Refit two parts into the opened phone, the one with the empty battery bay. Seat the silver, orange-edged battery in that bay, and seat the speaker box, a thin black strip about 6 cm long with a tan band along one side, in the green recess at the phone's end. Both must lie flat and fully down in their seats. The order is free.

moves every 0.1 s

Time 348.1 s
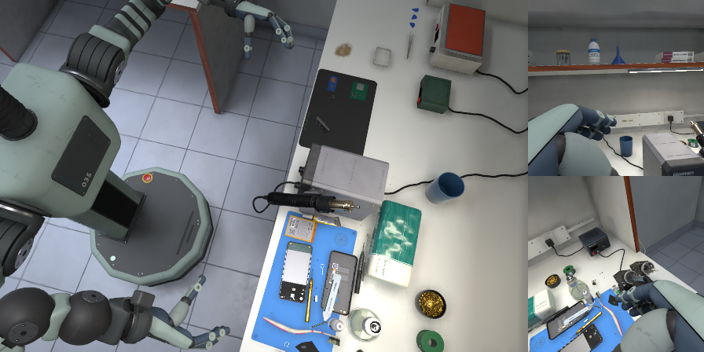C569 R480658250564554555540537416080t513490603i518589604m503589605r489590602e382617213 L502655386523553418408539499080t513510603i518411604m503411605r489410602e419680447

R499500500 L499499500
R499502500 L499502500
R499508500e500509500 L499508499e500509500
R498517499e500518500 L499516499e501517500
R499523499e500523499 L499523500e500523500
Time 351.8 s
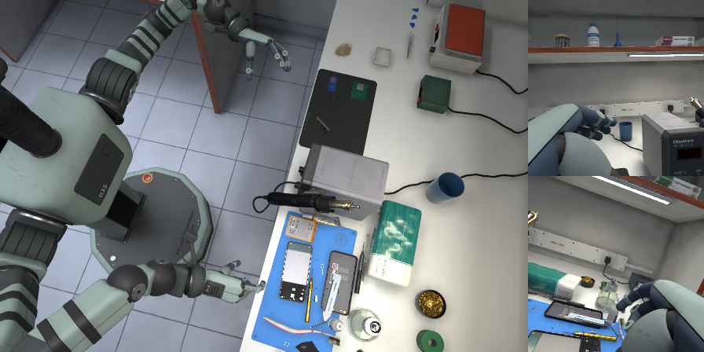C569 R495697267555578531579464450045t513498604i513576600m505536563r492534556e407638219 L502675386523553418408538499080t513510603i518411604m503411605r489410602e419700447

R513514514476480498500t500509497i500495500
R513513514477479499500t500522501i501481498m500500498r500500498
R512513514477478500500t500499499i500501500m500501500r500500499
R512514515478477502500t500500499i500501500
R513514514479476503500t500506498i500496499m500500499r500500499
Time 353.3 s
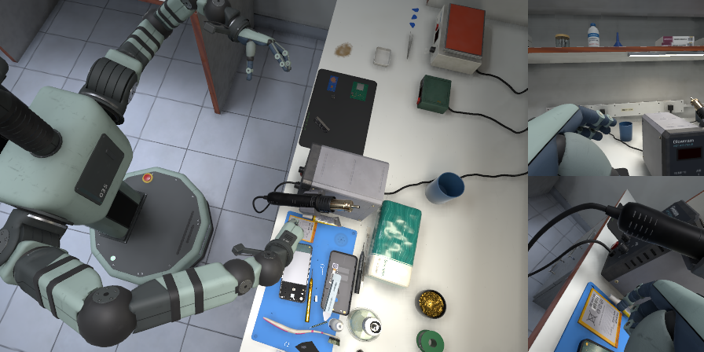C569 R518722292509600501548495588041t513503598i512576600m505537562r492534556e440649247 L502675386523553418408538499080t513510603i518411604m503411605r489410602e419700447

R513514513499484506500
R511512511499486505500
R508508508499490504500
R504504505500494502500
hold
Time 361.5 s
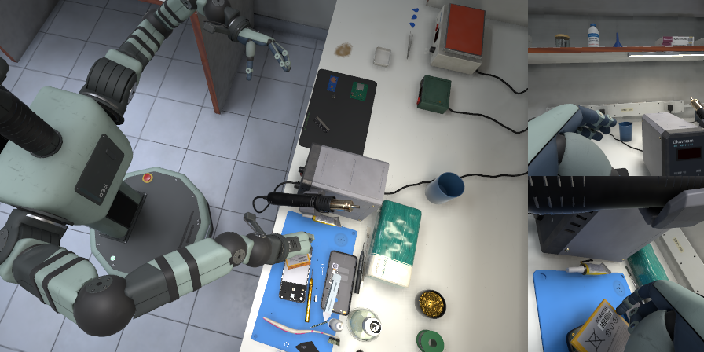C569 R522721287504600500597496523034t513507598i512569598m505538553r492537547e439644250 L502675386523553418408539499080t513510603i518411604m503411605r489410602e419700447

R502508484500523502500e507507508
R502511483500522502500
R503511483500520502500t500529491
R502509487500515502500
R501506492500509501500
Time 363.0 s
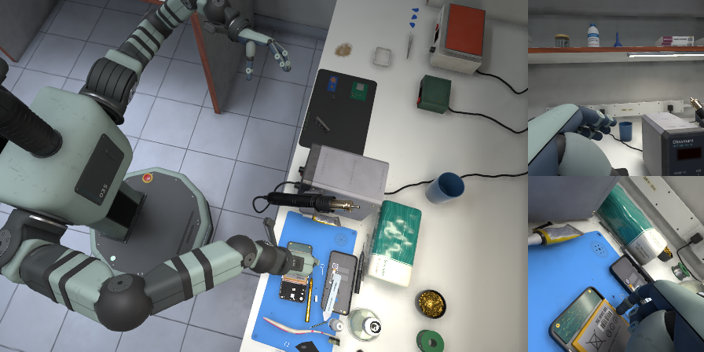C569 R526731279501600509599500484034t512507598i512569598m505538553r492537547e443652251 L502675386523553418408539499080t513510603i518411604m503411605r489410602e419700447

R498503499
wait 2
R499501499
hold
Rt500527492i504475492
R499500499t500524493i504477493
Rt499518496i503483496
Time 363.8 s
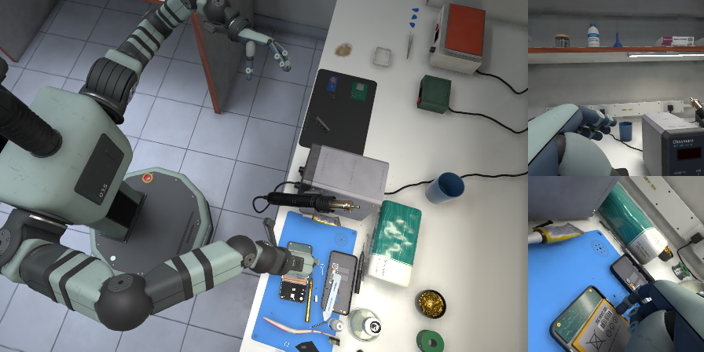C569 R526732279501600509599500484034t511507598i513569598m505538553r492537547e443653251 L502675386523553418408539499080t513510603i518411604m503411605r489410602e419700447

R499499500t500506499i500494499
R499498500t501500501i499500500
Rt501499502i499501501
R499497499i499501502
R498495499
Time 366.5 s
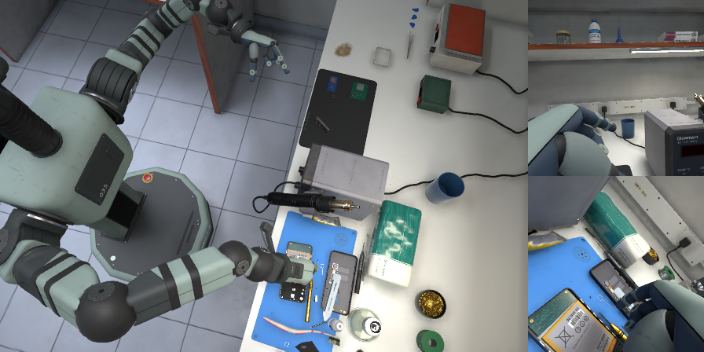C569 R524721273503600509599498485050t512497604i512583605m505537562r492534555e438646247 L505678386524555420407537497054t513507604i513418605m505463562r492466556e419699447

R494484475494494492500t500493500i500506499 L526531500513489508500t500490494i500510489
R493480469494493490500 L528533499518485508500i500509488
R492478465493492490500t500498499e476492472 L528532498522483508500i500509492
R491477463492492489500e474494472 L526530497523482507500i501509496
R491477462492492489500e473496473 L525529498523480506500t499505492i500503499
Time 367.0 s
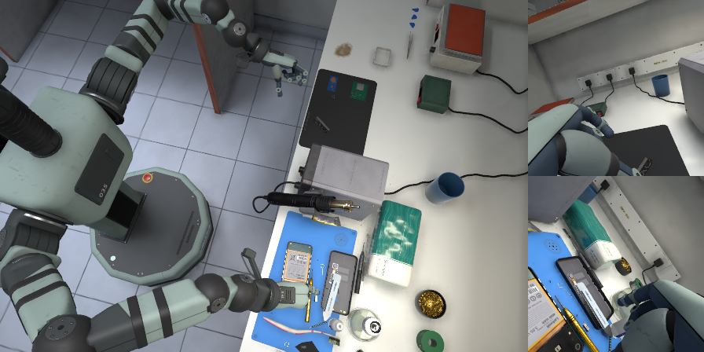C569 R522711256520598497598480500060t513490603i512587604m505537562r492534555e427641233 L520696387531581450405525482031t514493605i513434591m505463562r492466556e430678447

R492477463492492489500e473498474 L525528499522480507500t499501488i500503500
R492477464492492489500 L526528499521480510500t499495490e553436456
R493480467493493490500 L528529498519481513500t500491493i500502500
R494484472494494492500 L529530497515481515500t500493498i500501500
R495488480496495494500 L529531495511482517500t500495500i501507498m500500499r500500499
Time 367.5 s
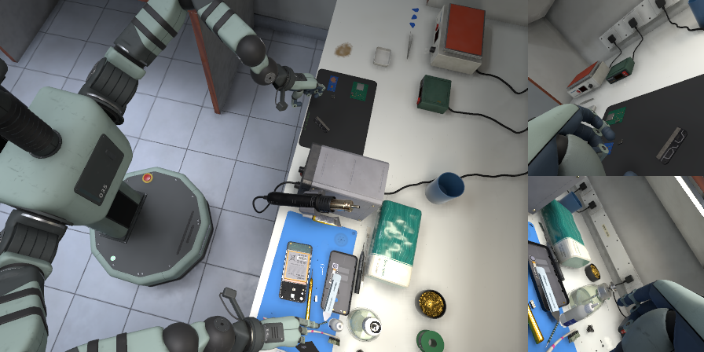C569 R520700238539591489591463517060t513490603i512587604m505537562r492534555e413641221 L535713388521598492411515456025t513488591i514437591m505463562r492466556e457650423

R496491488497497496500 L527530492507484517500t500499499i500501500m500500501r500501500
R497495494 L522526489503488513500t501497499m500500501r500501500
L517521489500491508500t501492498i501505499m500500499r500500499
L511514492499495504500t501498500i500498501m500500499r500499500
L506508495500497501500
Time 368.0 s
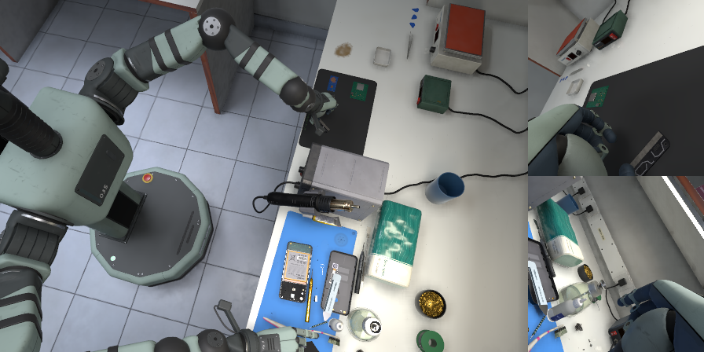C569 R519697234543589487589460520060t513490603i512587604m505537562r492534555e410641219 L546727383499600499421499439016t514481590i514442591m505463562r492466555e473653397

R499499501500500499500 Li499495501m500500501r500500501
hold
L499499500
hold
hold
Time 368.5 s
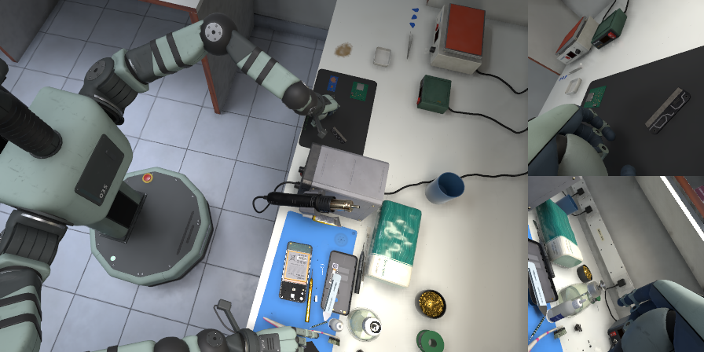C569 R519697234544589487589459520060t513490603i512587604m505537562r492534555e410641219 L547728382500600500421499438021t514484591i514437592m505463563r492466556e474654395

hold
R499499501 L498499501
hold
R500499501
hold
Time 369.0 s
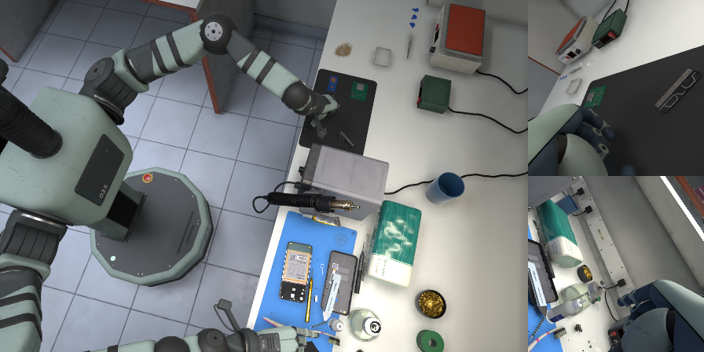C569 R519697234544589487589459520060t513490603i512587604m505537562r492534555e410641219 L547728382500600500421500438021t514484591i514437592m505463563r492466556e473654395

hold
hold
L507499494496501497500
L516500487492502494500
L523502481488502491500
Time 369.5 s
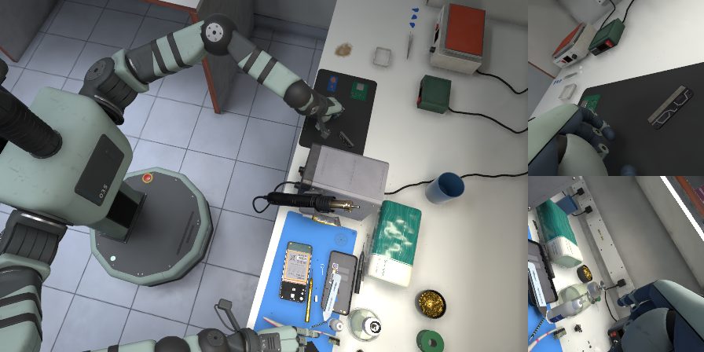C569 R519697234544589487589459520060t513490603i512587604m505537562r492534555e410641219 L552728378505600492420499440021t514484591i514437592m505463563r492466556e474655395

L527503478487502490500
L527505478488502490500
L522507480490502492500
L514510487494501495500
L506512494
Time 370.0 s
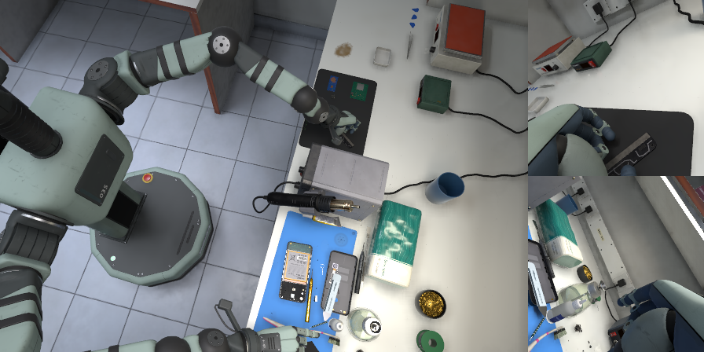C569 R519697234544589487589459520060t513490603i512587604m505537562r492534555e410641219 L564732368518595475419500442021t514484591i514437592m505463563r492466556e476661393

L501510498
L499507500
L499504501
hold
Lt499500500
hold
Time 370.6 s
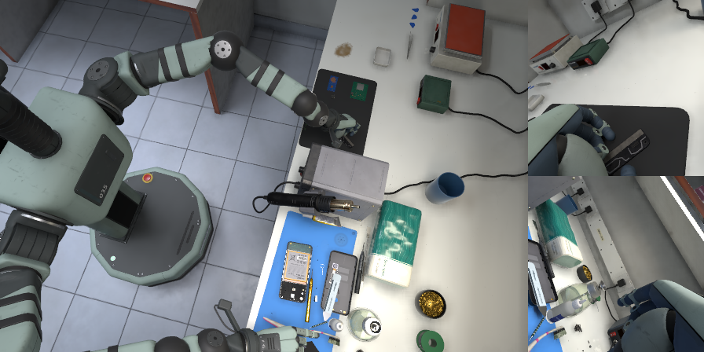C569 R519697234544589487589459520060t513490603i512587604m505537562r492534555e410641219 L564735368518595475419500442021t514484590i514437591m505463563r492466556e477664392

Lt499498500i500502500
Lt500495500i501505500
L499499501
Li500505500
Li500505500
Lt500498500i500505500
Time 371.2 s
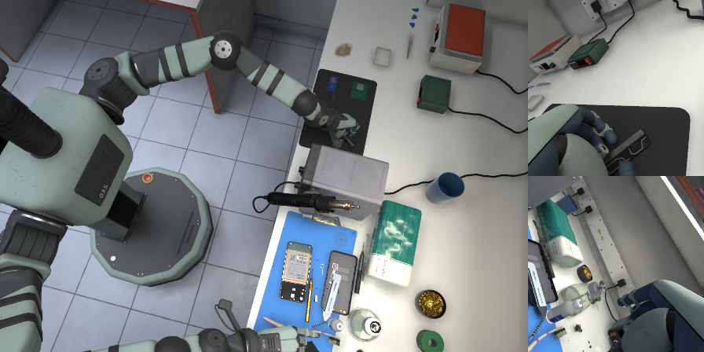C569 R519697234544589487589459520060t513490603i512587604m505537562r492534555e410641219 L564735368518595475419500442012t514479591i514444592m505463563r492466556e477664392

Lt500498500i500505500
Lt500497500i500505500
Lt500497500i500505500
Lt500496500i500505500
Lt500499499i500502499m500500499r500500499
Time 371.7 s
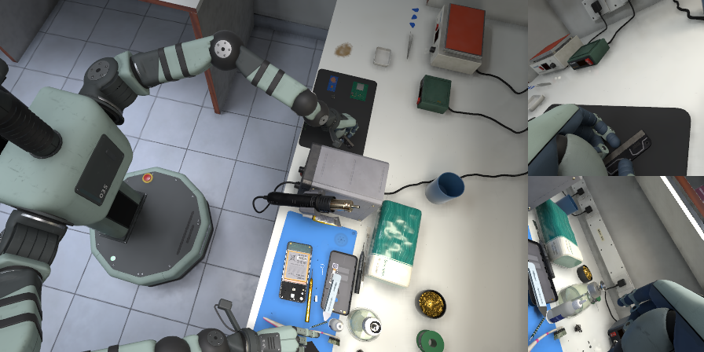C569 R519697234544589487589459520060t513490603i512587604m505537562r492534555e410641219 L564734368518595475419500442008t514477591i515448593m505463563r492466556e477663392

L498498500t501497498i501504497m500500497r500500497
L498496500
L499493500t500495498i501506497m500500497
L499492500m500500497r500500498
hold
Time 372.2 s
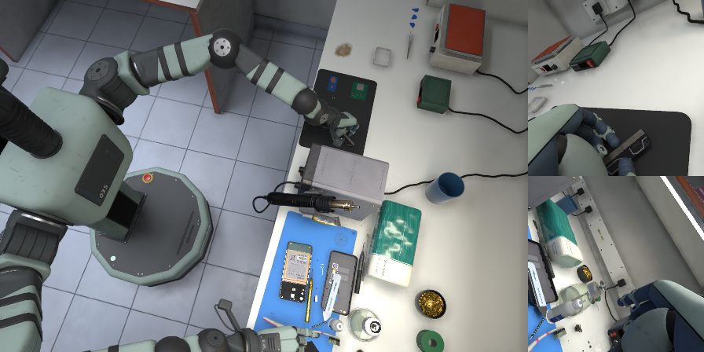C569 R519697234544589487589459520060t513490603i512587604m505537562r492534555e410641219 L564732368518595475419500442008t515477591i515448592m505463558r492466552e477662392

hold
Lm500500497r500500498
hold
L499499501500501500500
L496499503500506500500m500499498r500499498
L494499505500513500500
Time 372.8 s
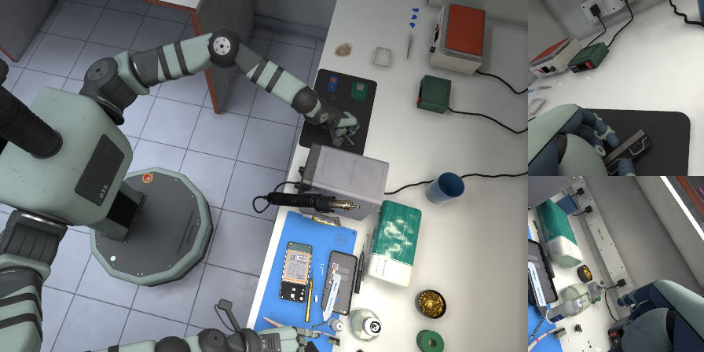C569 R519697234544589487589459520060t513490603i512587604m505537562r492534555e410641219 L564732368517595475417500445008t515477591i515448592m505463555r492466550e476662394

L491499509499520500500e493502530
L489499511499526500500
L488499511499529500500
L488499511500530500500
L488499511500530500500
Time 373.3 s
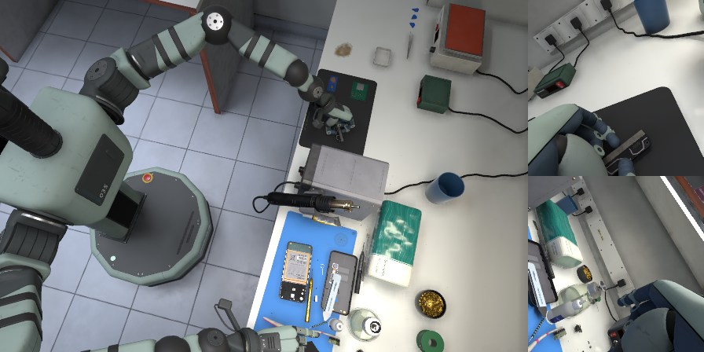C569 R519697234544589487589459520060t513490603i512587604m505537562r492534555e410641219 L558732373504595470401500489009t514477591i515448592m505462554r492465548e470662410

L488499510500529501500
L488499511500529501500
L488499510499529500500
L488499510499529500500
L488499509500529500500
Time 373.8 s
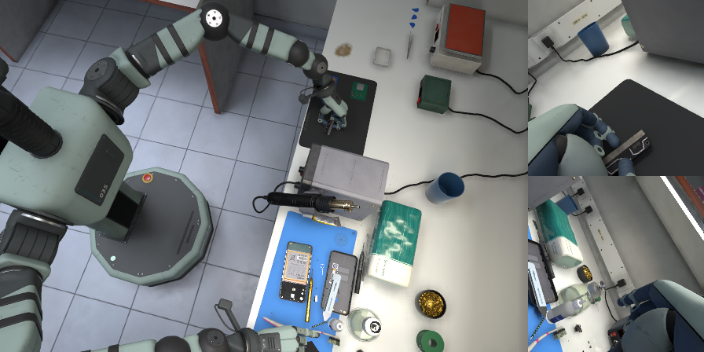C569 R519697234544589487589459520060t513490603i512587604m505537562r492534555e410641219 L552732379487595472409500542009t514477591i515448592m505462554r492465548e469664414

L488498509500529500500
L488498509500529501500
L489499507500525501500
L490502505500520500500
L493504503500512500500
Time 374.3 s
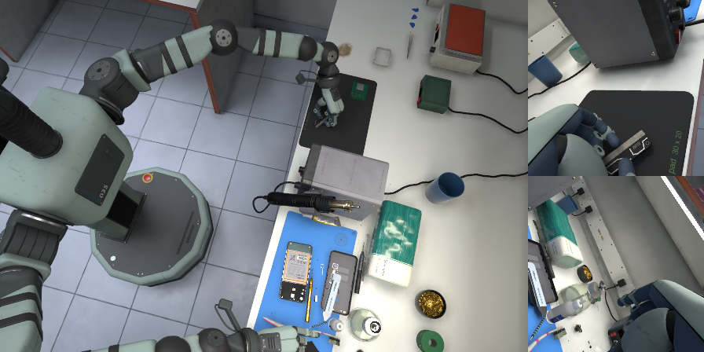C569 R519697234544589487589459520060t513490603i512587604m505537562r492534555e410641219 L546732384476595481439500579009t514477591i515448592m505462554r492465548e473670407

L496506501
L498505500
L498503499
L498501499
hold
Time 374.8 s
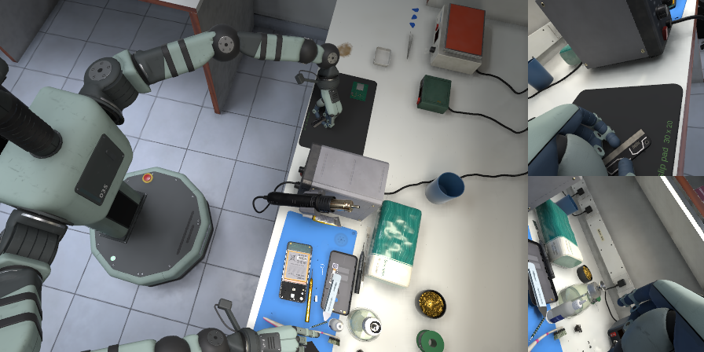C569 R519697234544589487589459520060t513490603i512587604m505537562r492534555e410641219 L546734384475595482442500581009t514477591i515448592m505462554r492465548e474673406

hold
Lt500497499i501503499
L498499499t500499500i500501500
L498498499t500501500i500499500
L498497500i499500500
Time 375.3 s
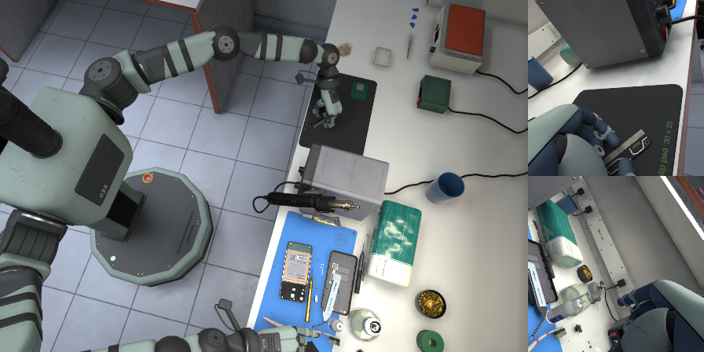C569 R519697234544589487589459520060t513490603i512587604m505537562r492534555e410641219 L546734384475595482442500581009t514477591i515448592m505462554r492465548e474673406

L498494500i500499500
L499491500500498500500t500501500i500497500m500501503r500501503
R498499500 L499491500502490500500t499504499i499494499m500500505r500501505
L498492500504481499500t499507500i499491499m500500505
L496494501506473499500t499510501i499490500m500500505r500500504
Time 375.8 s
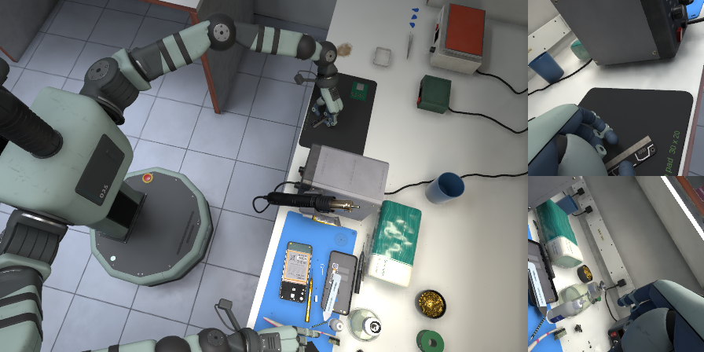C569 R519697234544589487589459520060t513490603i512587604m505537562r492534555e410641219 L546731384478596481431498572016t514481591i514442592m505463558r492466553e471665411

L496496501507469499500t499511501i499489500m500501504e483477520
L497497501508467498500t499511505i499489503r500500502e487484515
L498497500508467498500t499511508i499488507
L499497500508466499500t500507506m500500501
L499496500508466499500t500503502
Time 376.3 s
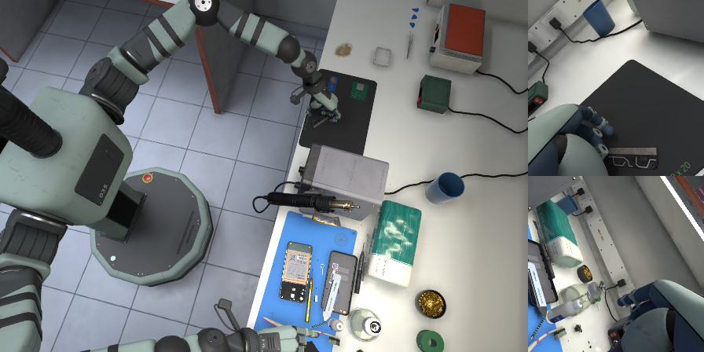C569 R519697234544589487589459520060t513490603i512587604m505537562r492534555e410641219 L545730384490598485402493518040t513497598i512425598m505464562r492466555e464655418

L499496499508467498500
L499497499508467498500
L498497500508467498500
L498497499508467498500
L499497499506473499500
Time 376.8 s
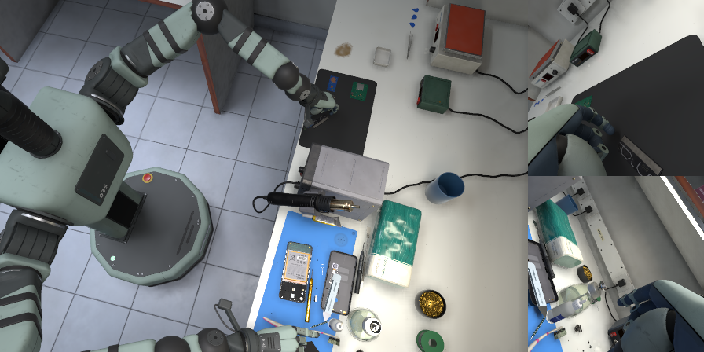C569 R519697234544589487589459520060t513490603i512587604m505537562r492534555e410641219 L545729385499600496410497457041t513497598i513424599m505464562r492466555e469650404

L499498499504481499500
L499498500502490499500
L499499500501496500500
hold
hold
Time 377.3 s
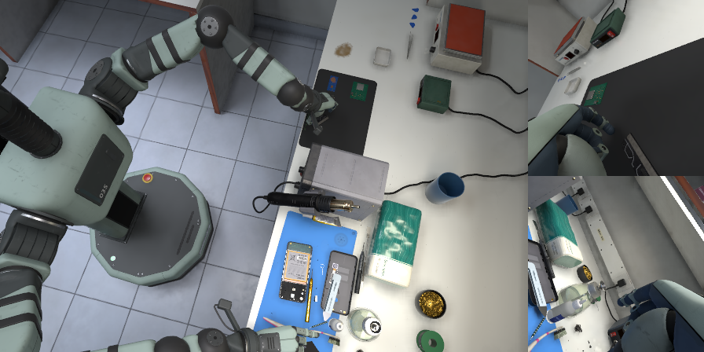C569 R519697234544589487589459520060t513490603i512587604m505537562r492534555e410641219 L545728385500600499419499441041t513497598i513424599m505464562r492466555e472650396

L500504499
L500508499500501500500
L500509500
L499508501
L499507500
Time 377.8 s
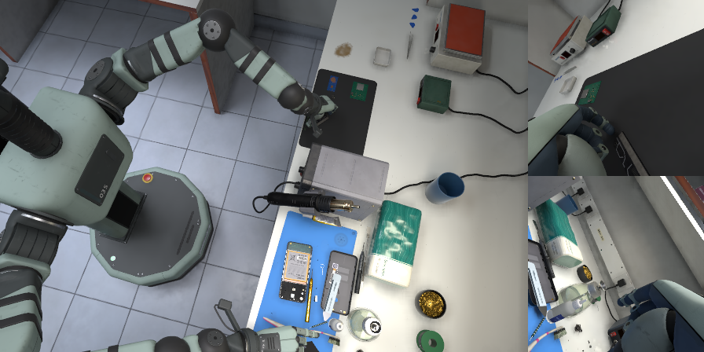C569 R519697234544589487589459520060t513490603i512587604m505537562r492534555e410641219 L546732384499600500419499441041t513497598i513424599m505464562r492466555e473652396

L499506500
L499504500
hold
hold
Lt500497496i500504496
Lt500497500i501503500
